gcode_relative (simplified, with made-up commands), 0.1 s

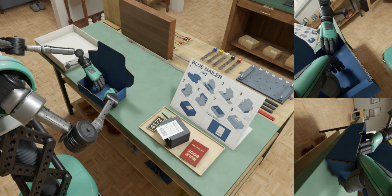R 496 -96 844, 63 7 -78, -11 99 0, 7, tips 14 37 122, 22 57 128, 4 61 124, -13 61 121, -29 56 109. L 462 74 856, 0 0 -100, -11 99 0, 54, tips 14 -15 124, 21 -84 125, 4 -84 126, -13 -85 121, -28 -87 109. Base. Camera -26 -940 1847, 47 53 -71, 74 -67 0

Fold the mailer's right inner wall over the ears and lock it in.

T1 G91 G1 X0.0 Y0.0 Z0.0 A0.0 B0.0 C0.0 S0.0
T2 G91 G1 X4.4 Y-0.9 Z21.0 A0.0 B-0.5 C1.8 S60.4
T2 M100 (thumb) 0.3 2.8 0.1
T2 M100 (index) 0.0 -1.7 -0.1
T2 M100 (little) 0.0 -1.0 -1.0
